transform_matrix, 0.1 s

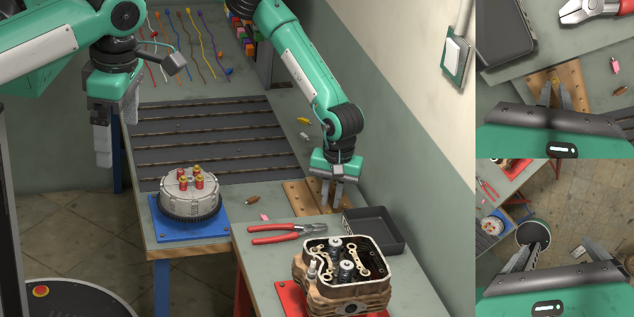R 394 -424 502, 0 0 -100, 0 -100 0, 110. L 707 108 57, 0 -1 -100, -100 10 0, 16. Base. Camera 728 -1354 1138, -14 82 -56, 98 20 5
right matrix: 1.000 0.000 -0.002 0.394 0.000 -1.000 0.002 -0.424 -0.002 -0.002 -1.000 0.502; gripper: 0.110
left matrix: -0.099 -0.995 0.003 0.707 -0.995 0.099 -0.012 0.108 0.012 -0.004 -1.000 0.057; gripper: 0.016
base: 0.000 0.000 0.000

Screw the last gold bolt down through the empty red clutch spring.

right matrix: 1.000 0.000 -0.001 0.394 0.000 -1.000 0.001 -0.424 -0.001 -0.001 -1.000 0.502
left matrix: -0.100 -0.995 0.003 0.707 -0.995 0.099 -0.012 0.108 0.012 -0.004 -1.000 0.054
